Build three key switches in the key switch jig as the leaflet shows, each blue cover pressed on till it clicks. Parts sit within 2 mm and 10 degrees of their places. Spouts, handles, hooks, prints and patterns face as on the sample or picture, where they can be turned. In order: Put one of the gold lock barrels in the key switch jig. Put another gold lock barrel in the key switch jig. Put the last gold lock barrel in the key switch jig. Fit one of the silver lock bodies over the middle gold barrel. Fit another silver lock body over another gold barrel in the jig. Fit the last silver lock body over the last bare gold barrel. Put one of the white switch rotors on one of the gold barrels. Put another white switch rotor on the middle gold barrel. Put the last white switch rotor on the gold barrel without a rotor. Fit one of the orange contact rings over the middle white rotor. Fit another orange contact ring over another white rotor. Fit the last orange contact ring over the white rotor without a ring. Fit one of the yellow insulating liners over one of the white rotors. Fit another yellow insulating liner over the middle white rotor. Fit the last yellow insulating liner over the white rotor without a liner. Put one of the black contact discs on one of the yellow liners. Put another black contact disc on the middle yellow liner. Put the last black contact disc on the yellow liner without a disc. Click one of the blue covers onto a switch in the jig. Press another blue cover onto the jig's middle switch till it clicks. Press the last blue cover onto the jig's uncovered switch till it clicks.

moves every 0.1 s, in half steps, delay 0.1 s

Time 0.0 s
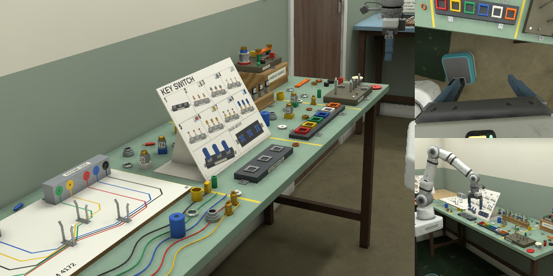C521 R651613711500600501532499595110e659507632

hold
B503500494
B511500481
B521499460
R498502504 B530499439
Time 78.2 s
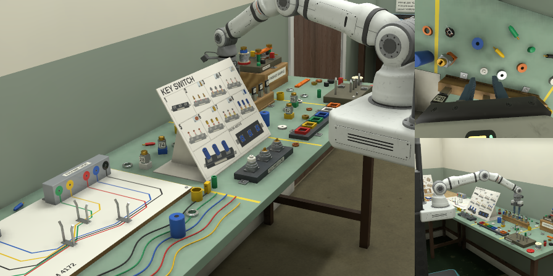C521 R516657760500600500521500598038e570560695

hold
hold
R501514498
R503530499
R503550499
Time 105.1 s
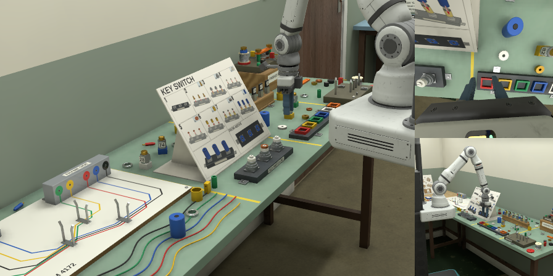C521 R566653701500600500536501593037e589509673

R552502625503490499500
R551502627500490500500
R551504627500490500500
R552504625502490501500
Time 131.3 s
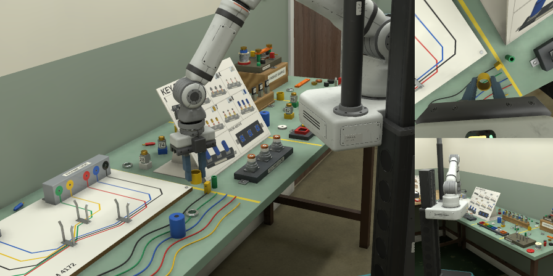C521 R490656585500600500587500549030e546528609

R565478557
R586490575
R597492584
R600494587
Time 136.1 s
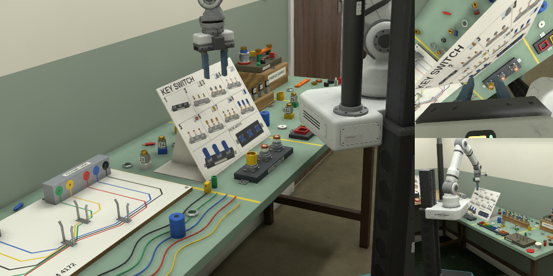C521 R504605654500600499592500540045e579493646

R428478607502508501500
R425498614503508499500
R427506613500508500500
R439524600500508500500
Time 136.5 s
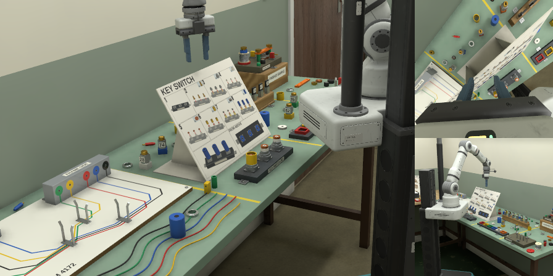C521 R490599674500600500594500535045e571498655

R453554582502506501500
R462586571502506501500
R464610565
R467622569501504503500
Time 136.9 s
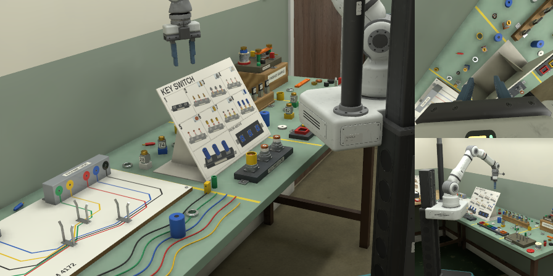C521 R480608692501600500595499530045e558510665

R469626569502504501500
R470624568502506501500
R472624568500506500500
R476616564
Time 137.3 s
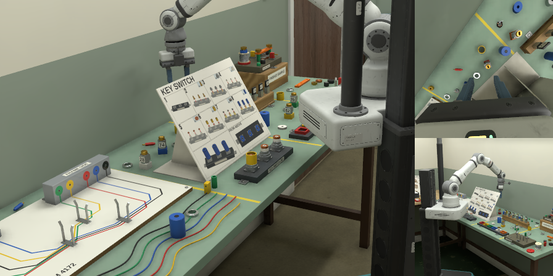C521 R473633706501600500596499527045e547528675

R482602553501504503500
R487578538
R493554521
R496530509
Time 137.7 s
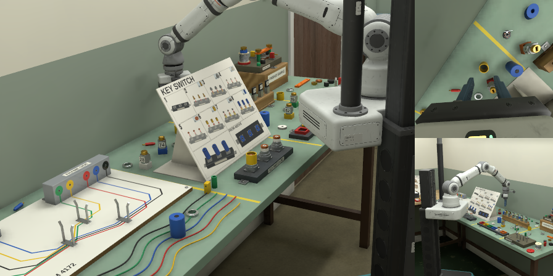C521 R469653718500600500597500524045e540546683

R499512502500500500500
hold
hold
hold
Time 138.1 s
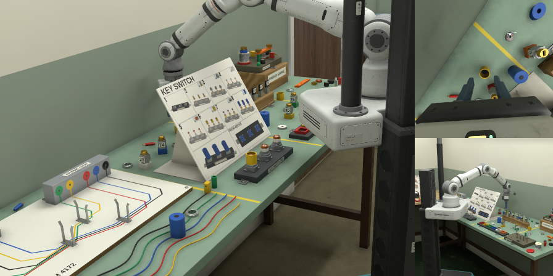C521 R469657719500600500597500524045e539549684

R502512501
R502526501
R504542502
R502548501
R502546501
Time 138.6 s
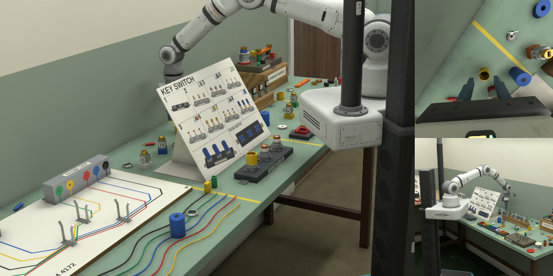C521 R469662719500600500597500524045e538552685

R500540500
R500526500
R501516498
R500506500
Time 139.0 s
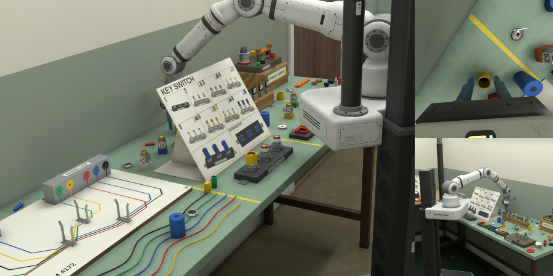C521 R469670719500600500597500524045e537558685

hold
R500500500
R500500500500500500481
hold
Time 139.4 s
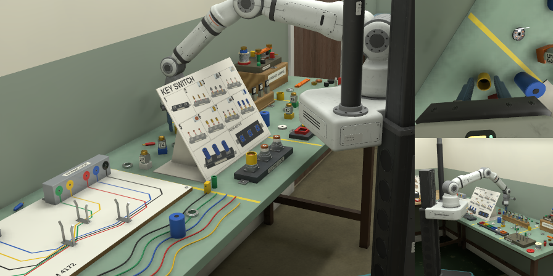C521 R469671719500600500597500524045e537558685

hold
hold
hold
hold
